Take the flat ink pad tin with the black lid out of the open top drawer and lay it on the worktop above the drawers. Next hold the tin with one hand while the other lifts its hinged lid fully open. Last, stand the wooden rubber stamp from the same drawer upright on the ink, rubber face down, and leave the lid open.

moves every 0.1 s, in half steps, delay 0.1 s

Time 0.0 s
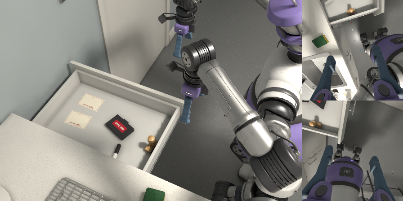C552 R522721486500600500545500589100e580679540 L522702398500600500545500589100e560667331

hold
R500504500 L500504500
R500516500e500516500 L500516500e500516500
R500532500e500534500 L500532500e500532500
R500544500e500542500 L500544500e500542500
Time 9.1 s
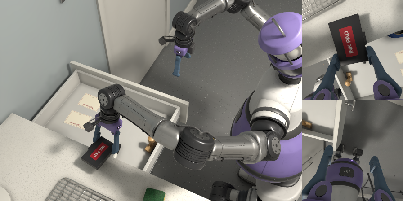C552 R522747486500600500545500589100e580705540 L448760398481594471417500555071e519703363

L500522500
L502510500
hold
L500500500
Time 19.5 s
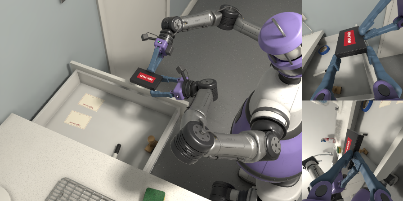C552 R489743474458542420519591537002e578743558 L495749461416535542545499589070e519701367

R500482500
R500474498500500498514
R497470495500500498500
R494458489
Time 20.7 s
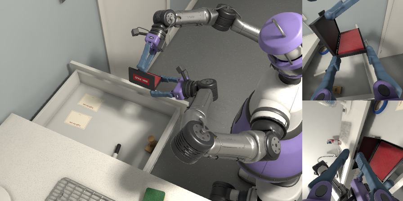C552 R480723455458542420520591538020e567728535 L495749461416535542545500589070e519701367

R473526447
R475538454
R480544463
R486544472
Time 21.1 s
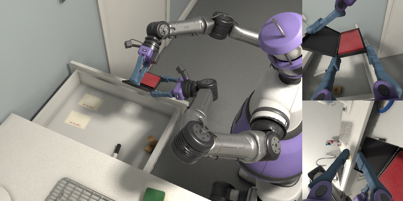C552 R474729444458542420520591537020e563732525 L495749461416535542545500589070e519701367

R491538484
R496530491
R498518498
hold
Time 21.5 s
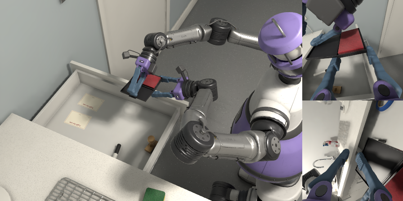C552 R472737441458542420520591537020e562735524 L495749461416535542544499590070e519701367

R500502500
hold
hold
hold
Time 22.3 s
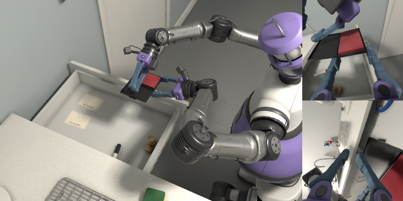C552 R475729447458542420520591537020e564731529 L494749460415534539542500591070e519700368

R548458570 L469506463500472500500
R557474576e542490587 L465506455500466500500e495500513
R560484579 L463506455500464500500e493504515
R562488579 L459508452500462500500e493502515
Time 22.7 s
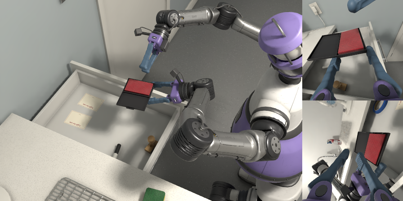C552 R487722463457542420520591537020e573729548 L487750451408535518519500598070e518701369

R562490579 L460510450500462500500e494502517
R562490579 L464508451500462500500e495502515
R563490577 L464506451500464500500e495504513
R561488577 L461506453500464502500e491508512
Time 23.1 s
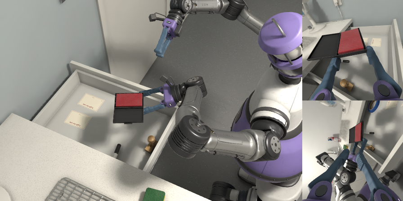C552 R501720481457542420520591537020e586731564 L478752440407535491490499600070e517701372

R557490574 L463508453500462502500e489510514
R552492569 L464508451500462500500
R541492554 L464508451500464500500
R529494537 L463508453500464500500
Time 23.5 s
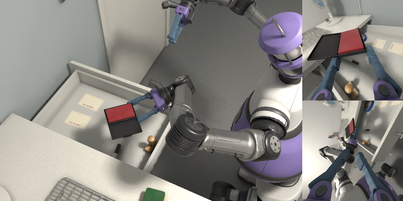C552 R513717496457542420519591537020e598733574 L469754429413535465462499593070e515703375

R514498520 L463508453500464500500e489514512
L465508453500464500500e488518510
L466508451500464500500e488518508
L465506453498464500500e489516512
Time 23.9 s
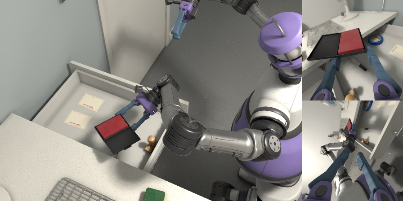C552 R515717498458542420520591537020e600734575 L461756418426535442438499578070e513707377

R500500500 L467508454498464500500e487520513
L471512457500466502500e483528511
L471520457500472502500e485528505
L471528457500478500500e491518504
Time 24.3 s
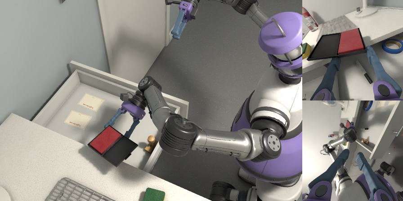C552 R515717498458542420520591537020e600733575 L454759408444534425420500560070e509712379

L474540459500488500500e496510499
L481546465
L489542477
L494532489500502500510
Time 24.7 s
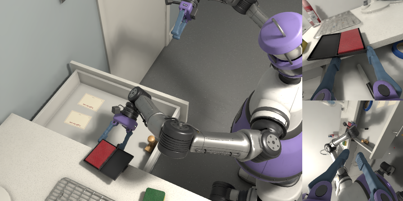C552 R515717498458542420520591537020e600734575 L450768401448534422417500555070e508715378

L499516496500500500508
hold
hold
L500500502
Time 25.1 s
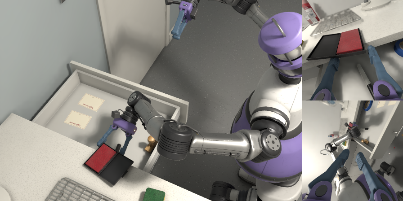C552 R515717498458542420520591537020e600734575 L450770400448534422416500555078e508716378

L503506507
L508510512
L518502520
L528488523e501496506
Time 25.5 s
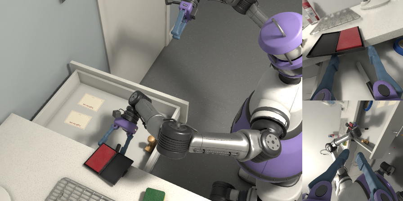C552 R515717498458542420520591537020e600734575 L452772403448534422417500555078e507716380

L531468507e512476492
L528458484e521462480
L510468472500496500500
L491486467500492500500
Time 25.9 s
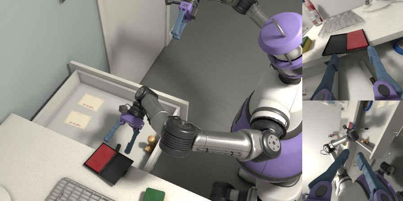C552 R515717498458542420520591537020e599734575 L457764401449534421416499555078e510711377

L479498467500490500500
L479500467500490500500
L478500469500492500500
L480500471500492500500
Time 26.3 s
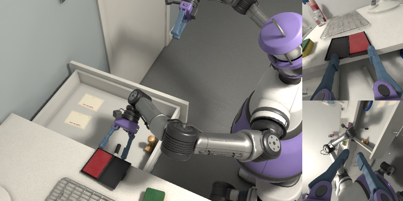C552 R515717498458542420520591537020e599734575 L452764394454534418412499548078e511711374

L489500483
L497502495
hold
hold
L507488516502506492500
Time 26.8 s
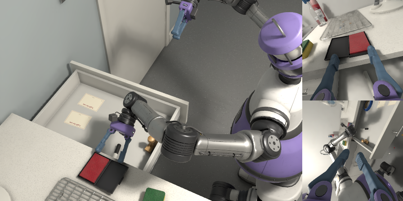C552 R515717498458542420520591537020e599734575 L451764391456535417411499546078e511712374

L514476530503514486500e508486493
L523468542506518483500e510482490
L527472545507522479497
L528484541508524475500
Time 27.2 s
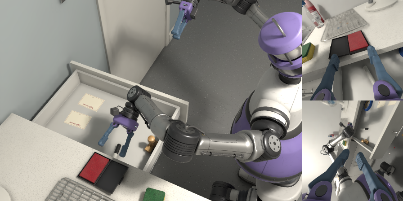C552 R515717498458542420520591537020e600734575 L454759398452542423417507556078e513707372

L528496531508524475494
L527506524508524475500
L530510523508524475497
L530514523508524475500
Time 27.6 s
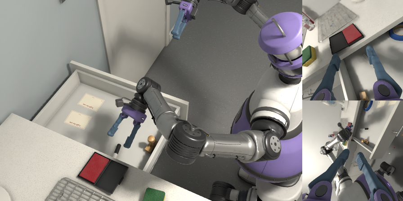C552 R515717498458542420520591537020e600734575 L461758405448556436432518571070e516705367

L530516521508524475497e504508472
L533516519508524475500
L533516519508524475497
L532516521507524477500
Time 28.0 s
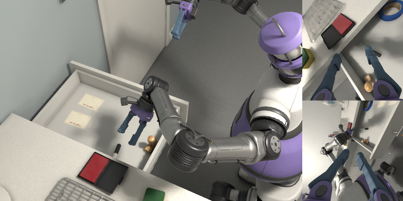C552 R515717498458542420520591537020e600733575 L468762410449569449452525584064e517707362

L532516521507524477497
L534516522508524475500
L534516522508524475497
L532516521508524475500
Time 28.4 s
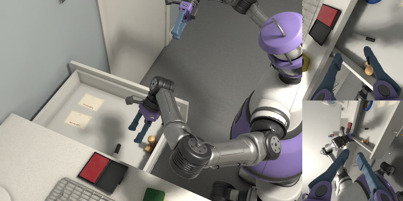C552 R515717498458542420520591537020e600734575 L476765415454581463473527592058e518708358

L532514521508524475497e500516484
L534516522508524475500e497518485
L535516520508524475500
L533516519508524475500
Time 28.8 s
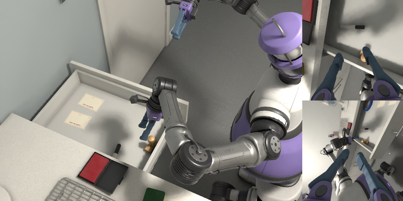C552 R515717498458542420520591537020e600733575 L483769420465590476496525597054e518711355

L531518519508524475495
L525526516507520479500
L518534510506516483500e500502498
L507538504
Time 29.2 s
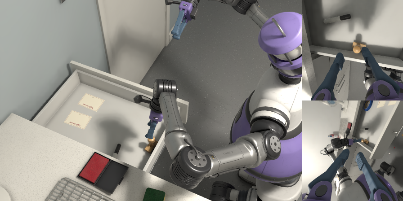C552 R515717498458542420520591537020e600733575 L489774424477596485517519597049e517713353

L500536500501502496500
L498526498
L498510498
L500502500
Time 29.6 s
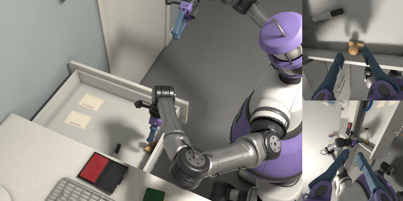C552 R515717498458542420520591537020e600733575 L490780424480597487519517597049e517714354

hold
hold
hold
L496514499
L493530496e499500504
